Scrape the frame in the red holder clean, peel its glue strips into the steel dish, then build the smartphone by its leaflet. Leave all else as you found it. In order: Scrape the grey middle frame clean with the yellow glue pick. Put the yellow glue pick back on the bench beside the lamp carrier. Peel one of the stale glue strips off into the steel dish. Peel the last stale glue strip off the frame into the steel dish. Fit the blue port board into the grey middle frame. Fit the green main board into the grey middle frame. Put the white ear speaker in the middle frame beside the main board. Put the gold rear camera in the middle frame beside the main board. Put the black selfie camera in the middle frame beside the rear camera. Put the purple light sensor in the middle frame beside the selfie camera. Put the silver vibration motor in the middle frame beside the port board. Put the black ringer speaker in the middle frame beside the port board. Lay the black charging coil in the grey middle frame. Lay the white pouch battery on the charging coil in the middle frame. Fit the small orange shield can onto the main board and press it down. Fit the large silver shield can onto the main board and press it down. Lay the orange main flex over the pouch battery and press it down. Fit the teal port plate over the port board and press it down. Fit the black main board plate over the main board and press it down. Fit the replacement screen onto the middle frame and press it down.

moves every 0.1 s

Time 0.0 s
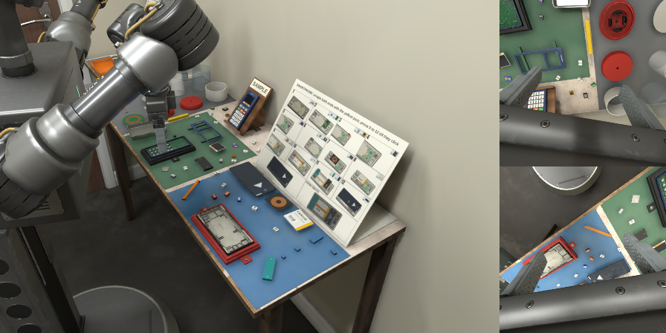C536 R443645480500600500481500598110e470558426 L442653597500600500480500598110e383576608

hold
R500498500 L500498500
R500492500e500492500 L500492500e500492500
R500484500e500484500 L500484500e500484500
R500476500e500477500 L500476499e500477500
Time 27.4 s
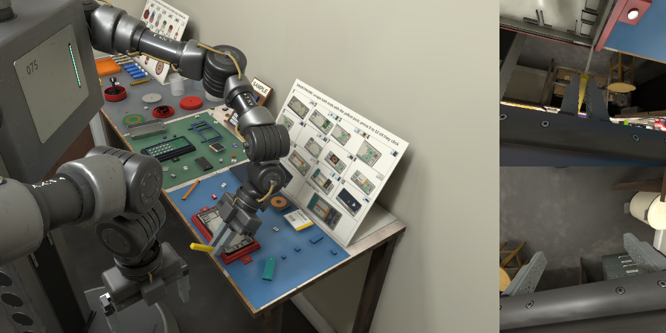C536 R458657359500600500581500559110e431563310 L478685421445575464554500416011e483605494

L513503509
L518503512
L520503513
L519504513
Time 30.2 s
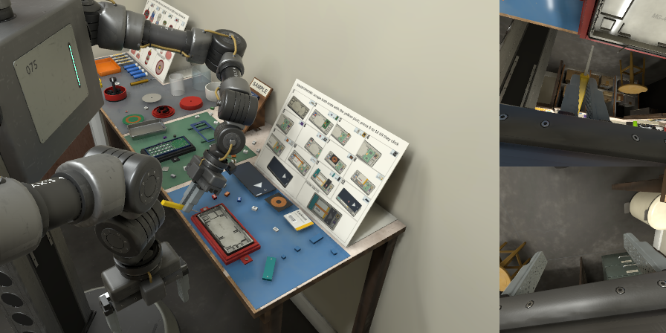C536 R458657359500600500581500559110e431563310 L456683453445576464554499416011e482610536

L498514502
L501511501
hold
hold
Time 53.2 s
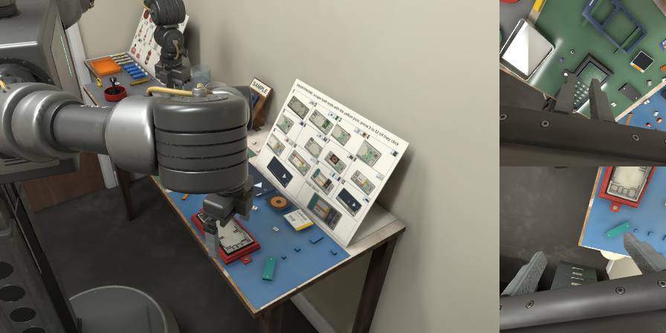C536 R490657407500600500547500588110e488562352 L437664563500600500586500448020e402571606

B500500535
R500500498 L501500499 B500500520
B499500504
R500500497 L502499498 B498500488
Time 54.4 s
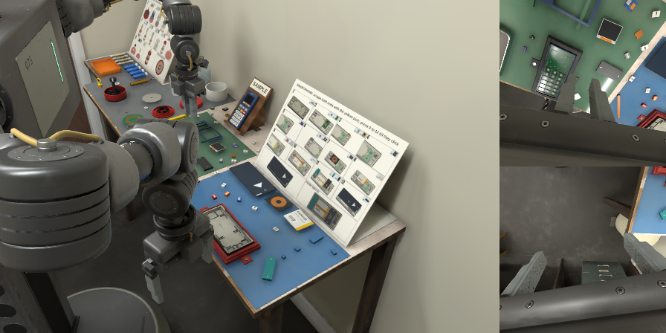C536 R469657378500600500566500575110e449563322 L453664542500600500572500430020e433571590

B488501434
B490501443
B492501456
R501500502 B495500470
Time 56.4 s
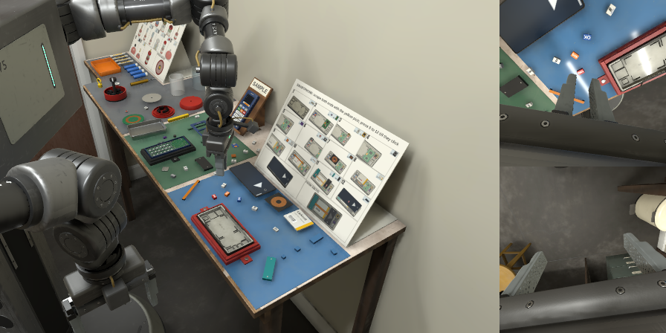C536 R445656357500600500581500559110e418562308 L481675480500600500474500404020e474577532

L523517443500534500500
L523516443500534500500
L523515444499533499500
L521514448499532499500
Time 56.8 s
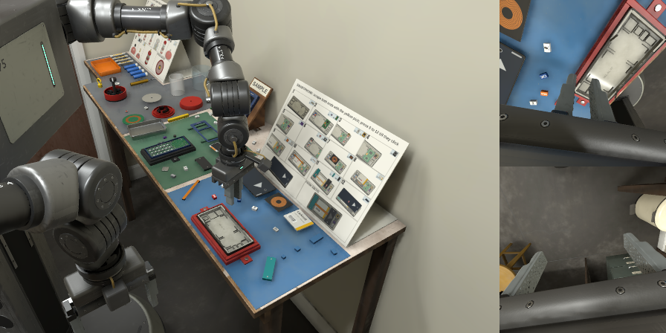C536 R444657357500600500581500559110e418562308 L490681457499600500434500425020e476581508

L517511459499525499500
L512508471500518499500
L507504486500509499500
hold
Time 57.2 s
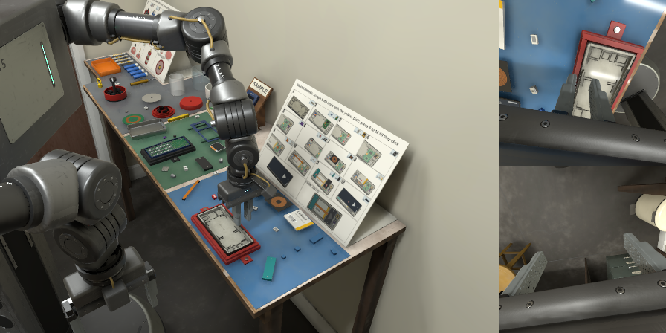C536 R444657356500600500581500559110e418562308 L495685445500600501416500445020e474583493

hold
L500500501
hold
L501504499500500500494
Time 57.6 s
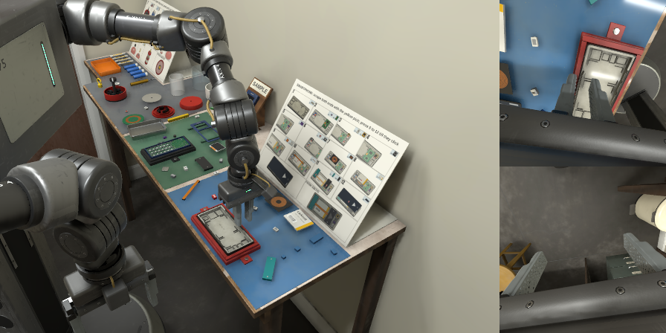C536 R444657357500600500581500559110e418562308 L495685445500600500416500446020e474583493

L502512498
L502518498
L502518499
L501512500
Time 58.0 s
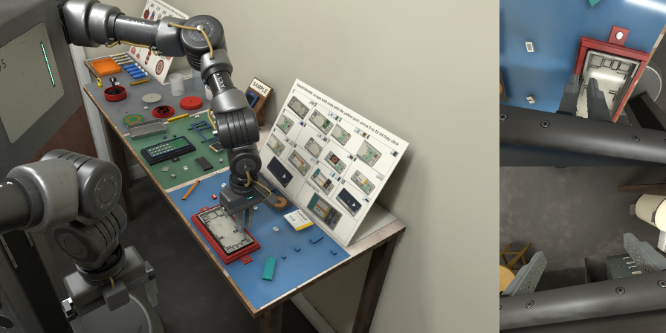C536 R444657357500600500581500559110e418562308 L496690444500600500416500446014e473588491

L500506500
hold
L500500500
L500500500500500500495
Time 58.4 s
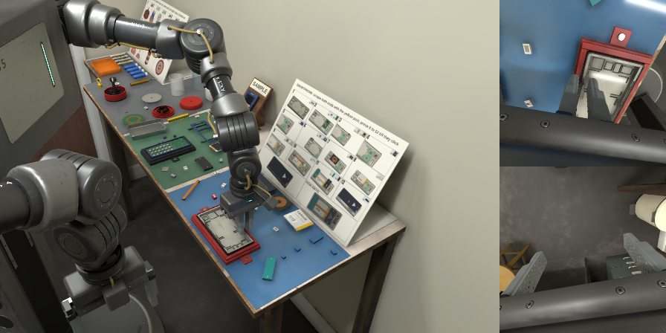C536 R444657357500600500581500559110e418562308 L496692444500600500416500446014e473589490

hold
hold
L500500500500500500497
hold
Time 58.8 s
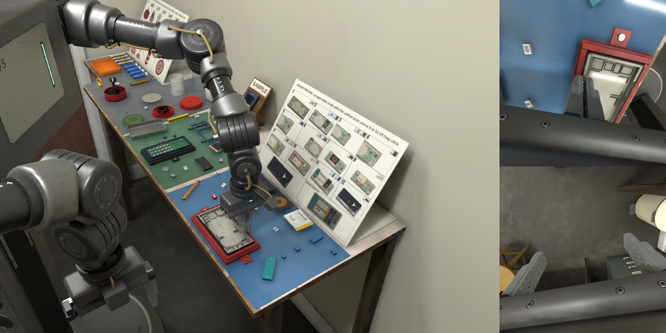C536 R444657357500600500581500559110e418562308 L496692444500600500416500446002e473589490

L500500500500500500497
hold
hold
L500500501500500500504
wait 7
L499499500
hold
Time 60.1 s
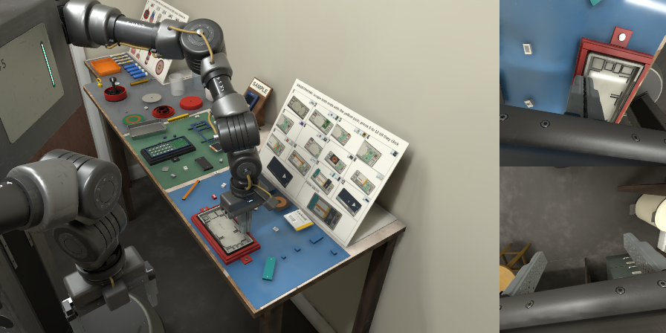C536 R444657357500600500581500559110e418562308 L496692444500600500416500446002e473589490

hold
hold
L499496502
L498492504
L496488506
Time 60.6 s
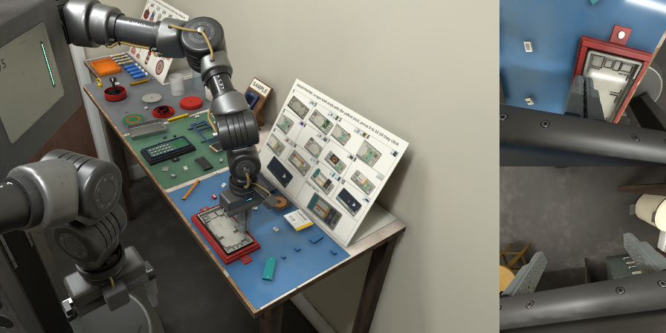C536 R444657357500600500581500559110e418562308 L496690445500600500416500446002e473588492

L495487508
L494486508
L495487509
L496491506
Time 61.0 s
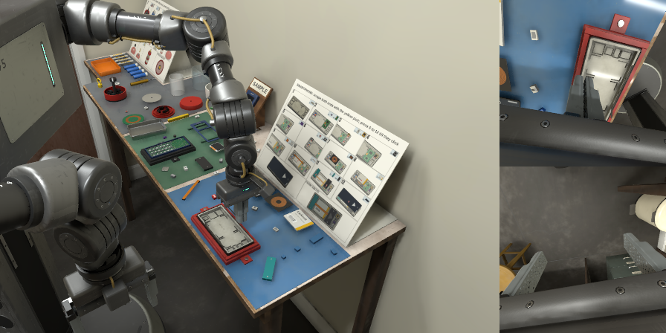C536 R444657357500600500581500559110e418562308 L494685448501600500416500446002e474583496

L498496503
hold
hold
hold
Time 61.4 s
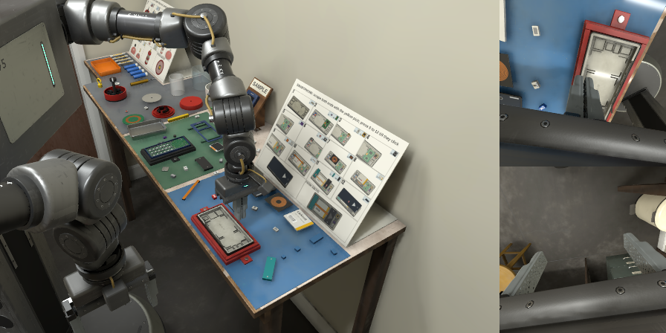C536 R444657357500600500581500559110e418562308 L493684448500600500416500446002e474583497

L494500511500497500500
L487499523500493500500
L479499538500488500500
L474498548499485500500
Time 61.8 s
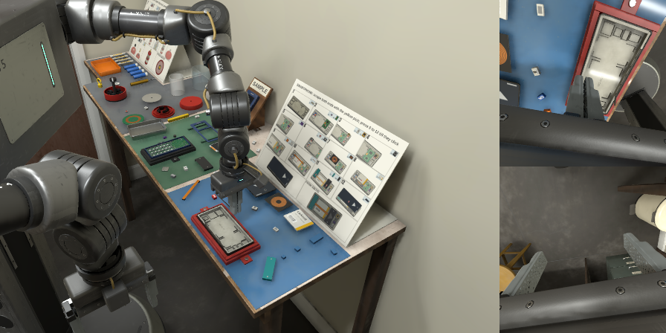C536 R444657356500600500581500559110e418562308 L489684456501600500421501439002e476582506

L470499554500483501500
L469499554500483501500
L469500553500483501500e494499553
L470500553500483500500e491498552
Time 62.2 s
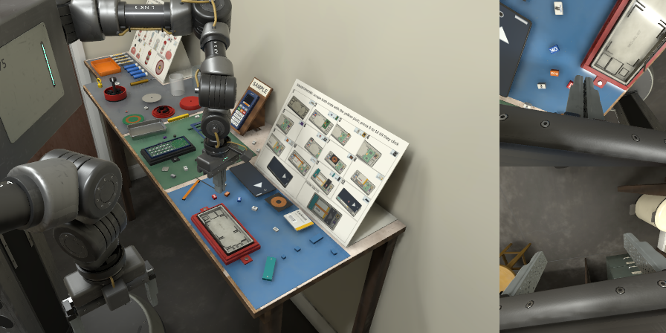C536 R444657357500600500581500559110e418562308 L479684474500600500435500424002e475582528

L473500554500483501500
L476499557500483501500
L481500559500482501500
L486500560501481500500
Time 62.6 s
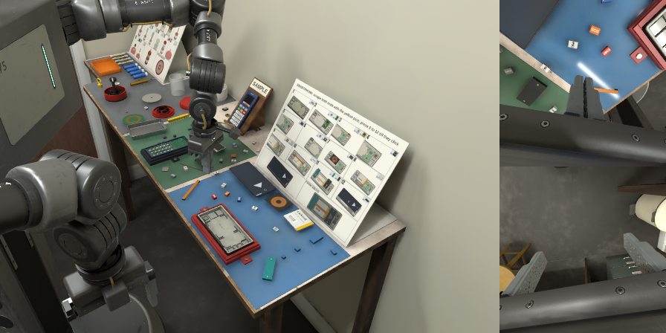C536 R444657357500600500581500559110e418562308 L469683498500600499456499410002e468582550

L489501560501481500500e471498556
L490500560500482500500e465496556
L490500560500483500500e461497553
L488500561500485500500e456498553
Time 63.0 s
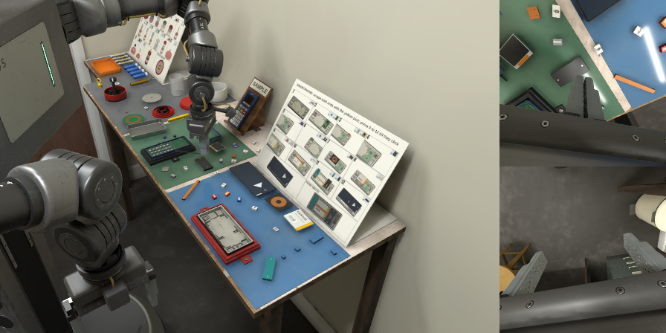C536 R444657357500600500581500559110e418562308 L465683521500600500480500402002e456581572

L486501560500485501500e451504551
L484500559500485500500e446506548
L480500558501485500500
L476500556501486500500
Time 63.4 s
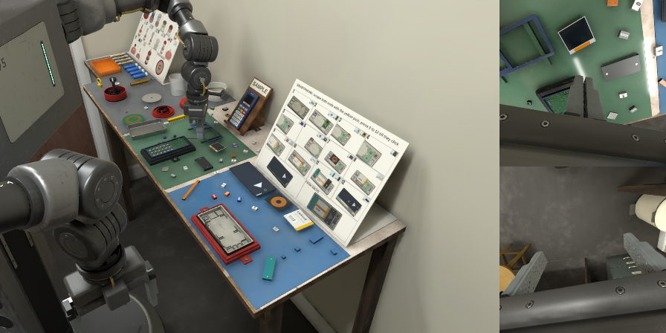C536 R444657357500600500581500559110e418562308 L459684544500600500500500400002e435583591

L471500554500486500500
L468500552500487500500
L463500549500486500500
L460500546501486500500
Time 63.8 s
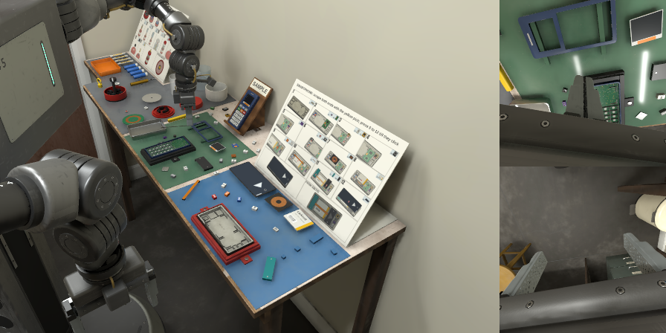C536 R444657357500600500581500559110e418562308 L447684565500600499518499402002e411583603

L454500539501485500500
L450500532500484500500e431504510
L448500527500484500500e430506505
L451502524500485500500e434505501
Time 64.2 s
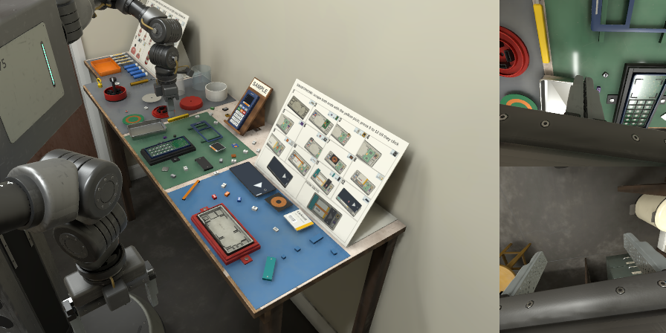C536 R444657357500600500581500559110e418562308 L428684578500600500538500408002e384585608

L465510516500490501500e459505499
L482517508500495501500e486501500
L495515503e502501500
hold
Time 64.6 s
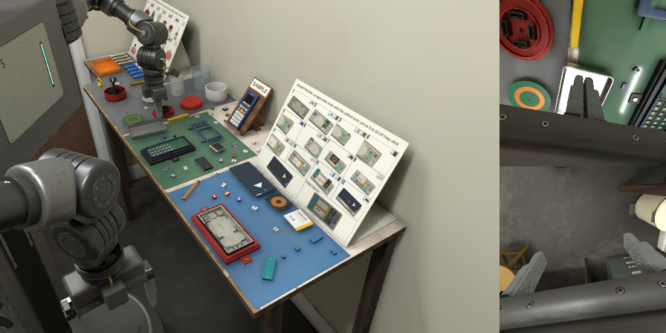C536 R444657357500600500581500559110e418562308 L419688583500600500547500412002e374586608

hold
hold
hold
hold
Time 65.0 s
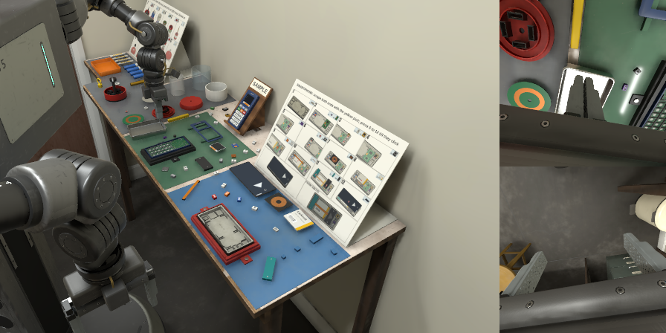C536 R444657357500600500581500559110e418562308 L419689583500600500547500411002e374586608

hold
L501501499
hold
L500500499
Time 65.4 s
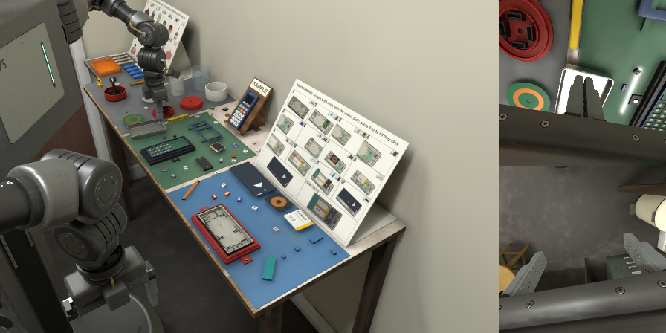C536 R444657357500600500581500559110e418562308 L419689583499600500547500411002e375586608

hold
hold
L497504500500502500500
L493508500500504500500
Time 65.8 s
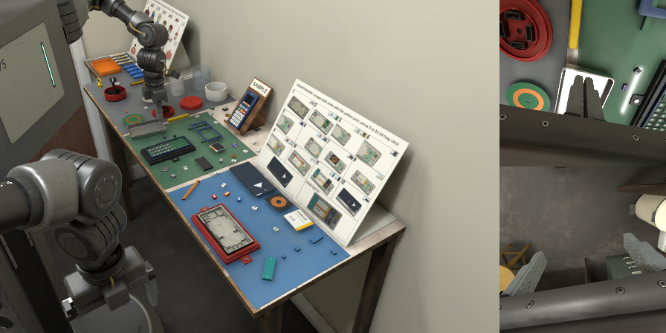C536 R444657357500600500581500559110e418562308 L418690583499600500545500411002e375586608

L494512500e505496501
L497513500e510495501
L500513500e513496501
L500512501e511497501
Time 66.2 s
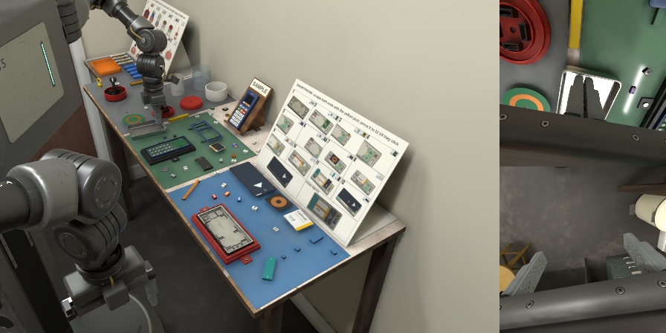C536 R444657357500600500581500559110e418562308 L417695583499600500543500410002e378585608

L499508500
L499503500500500499511
hold
hold
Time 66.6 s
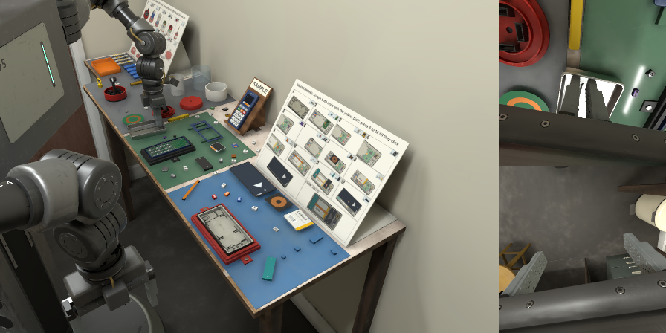C536 R444657357500600500581500559110e418562308 L417696583500600500543500410013e379584608

hold
L501499500
L501491500
L500482500e492494499
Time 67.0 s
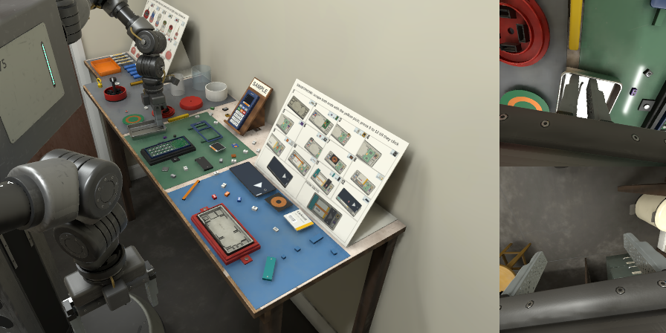C536 R445657357500600500581500559110e418562308 L417694583500600500543500410013e379584608

L499478500
L499479500
L500487500
hold
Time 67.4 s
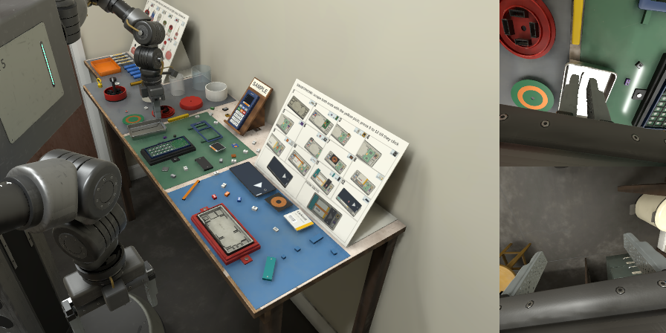C536 R444657357500600500581500559110e418562308 L417687583500600500543500410013e374582608

hold
L500500500
hold
hold
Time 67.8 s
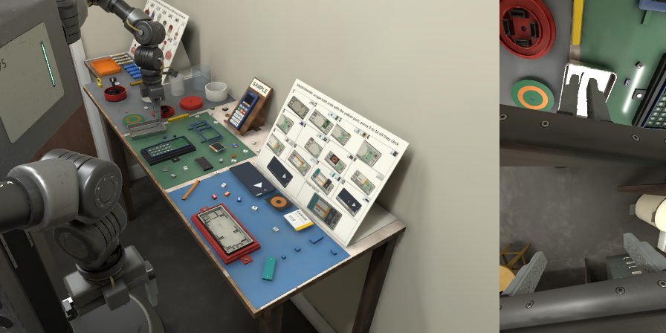C536 R444657357500600500581500559110e418562308 L417688583500600500543500410013e374582608

hold
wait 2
L507492497500503500500
L518486493500506500500
L536488487500511500500
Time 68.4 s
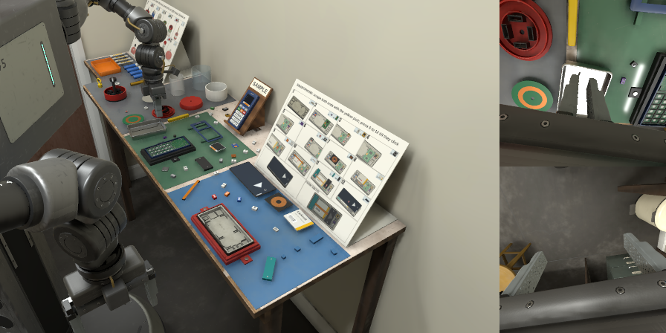C536 R444657357500600500581500559110e418562308 L419686582500600500541499409013e376582608

L549496482501515501500
L555500475500517501500
L553501468500517500500
L547500460500516500500
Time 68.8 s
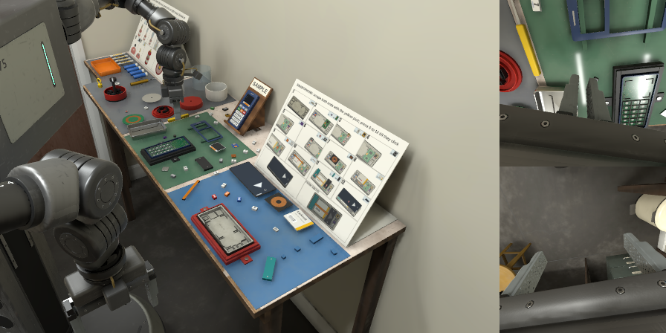C536 R445657357500600500581500559110e418562308 L439684573500600500520500402013e399584606

L540499454500515500503
L537499450500515500500e564503478
L535500448500514499500
L530500446500514500500
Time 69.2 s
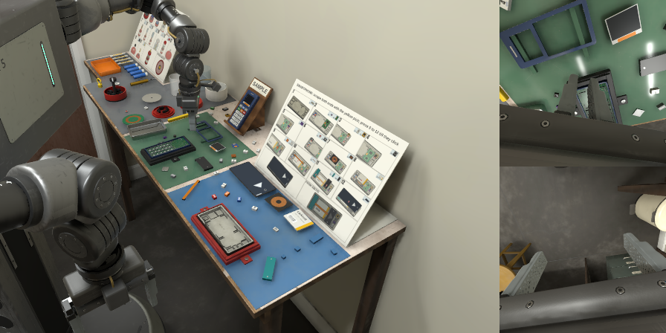C536 R444657357500600500581500559110e418562308 L452684556500600500502500400016e424586598

L524500443500513500500
L519499441500514500500
L516500440500514500500
L513500439500514500500e550502453
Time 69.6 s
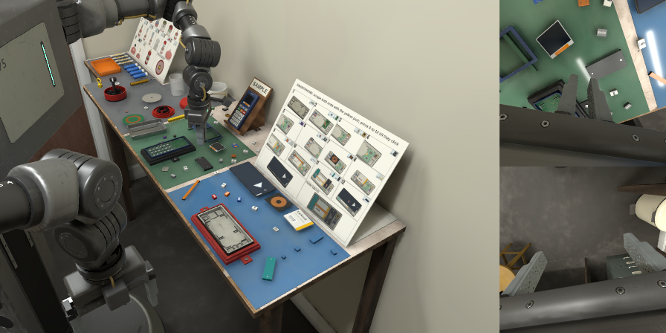C536 R444657357500600500581500559110e418562308 L462684532500600500482500402016e445589583

L511500439500514500500
L506499439500515500500
L500500438500516500503
L495500437499516500500e535499440
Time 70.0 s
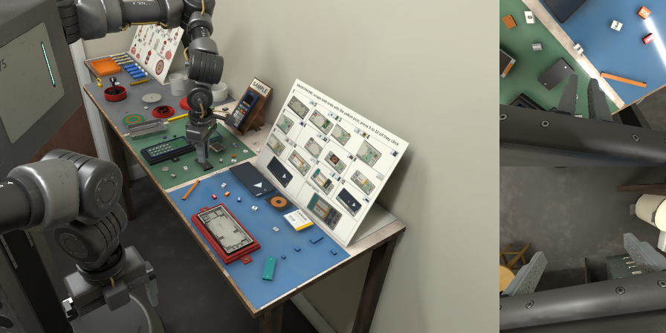C536 R444657357500600500581500559110e418562308 L465684508500600501463500407016e462590562

L494500438499517500500e532493435
L494499440500519500500
L494499441500520500500
L497500441500521500500
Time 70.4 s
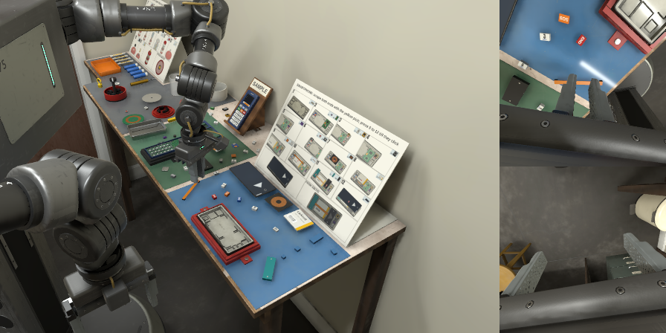C536 R444657356500600500581500559110e418562308 L462684484500600501441500419019e472589537

L503500442499520500500
L512500442499520500500
L517500444500518500500
L518501453500515500500
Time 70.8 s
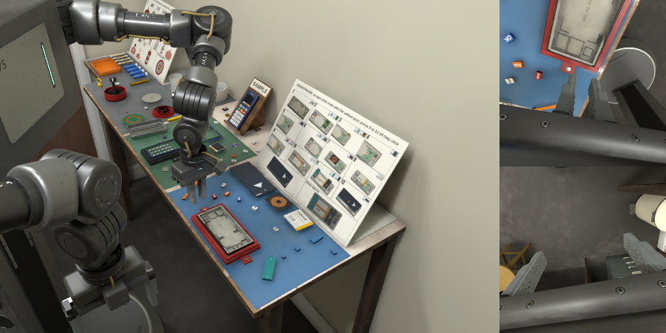C536 R444657357500600500581500559110e418562308 L466684462499600500422500437019e475589515

L514502465499511499500e500496467
L508502482499506499500e499497483
L503500493
hold
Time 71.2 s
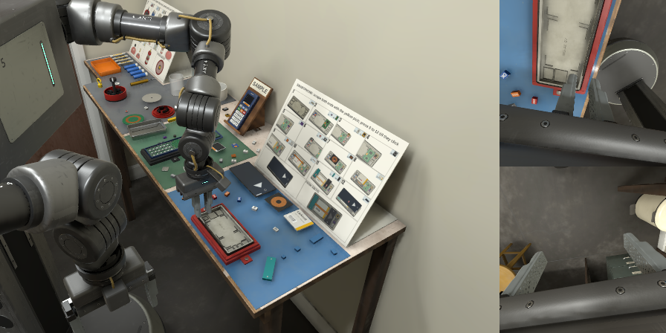C536 R444657356500600500581500559110e418562308 L469685452500600500416500446019e475588506

hold
hold
hold
L501508498500500500495
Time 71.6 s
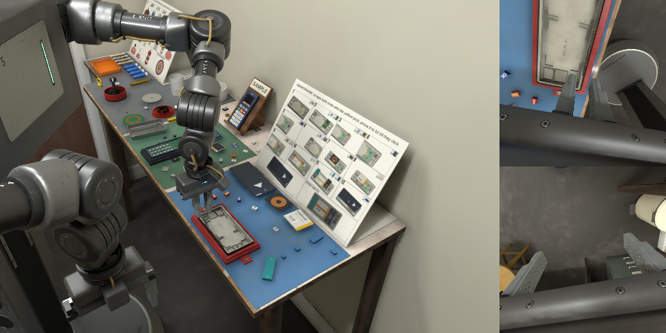C536 R444657357500600500581500559110e419562308 L469685452500600500416500446019e475589506

L502516497
L502520497
L501516498
L501509499
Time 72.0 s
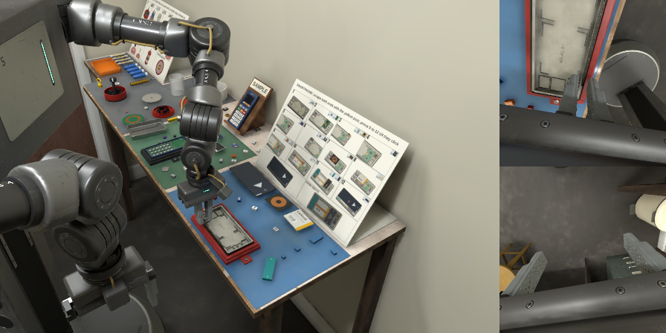C536 R444657357500600500581500559110e418562308 L470691451500600500416500446014e474593505

hold
hold
L499500501500500500495
hold
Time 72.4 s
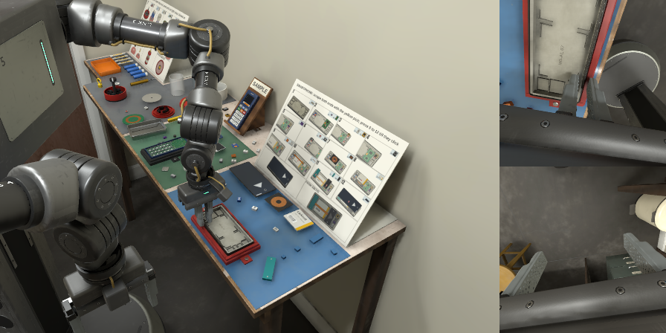C536 R444657357500600500581500559110e419562308 L470692451500600500416500446014e474594505

hold
L500500500
L500500500500500500497
hold
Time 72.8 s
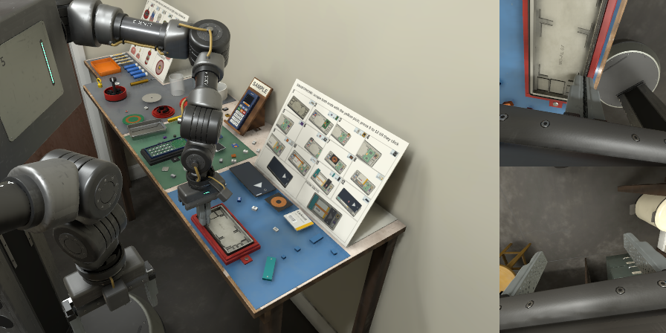C536 R444657357500600500581500559110e419562308 L470692451500600500416500446002e474594505

L500500500500500500497
hold
hold
L501496498500500500504
L502491496
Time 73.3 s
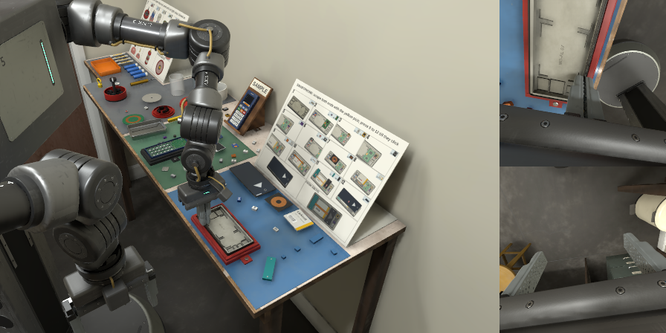C536 R444657357500600500581500559110e419562308 L470692451500600500416500446001e474594504

L504487494
L505486493
L506486492
L505487492
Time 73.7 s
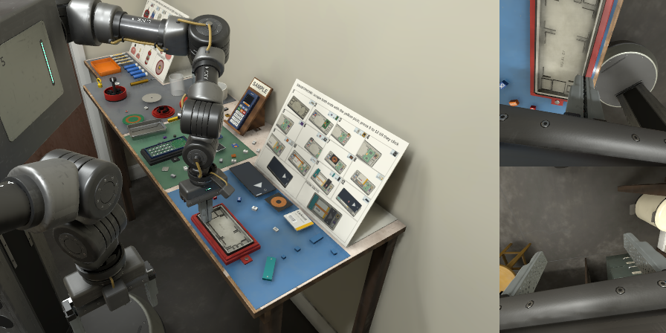C536 R444657357500600500581500559110e419562308 L472686449500600500416500446002e475590503

L503492494
hold
L500499500
hold
hold
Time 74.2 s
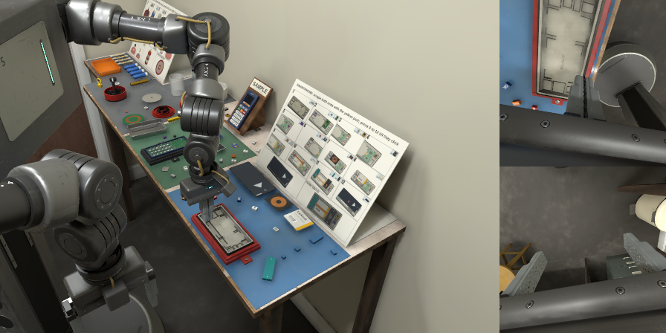C536 R444657357500600500581500559110e419562308 L473684447500600500416500446002e475589501

hold
hold
L500500501
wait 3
L493500510500497500500
L486500522500493500500
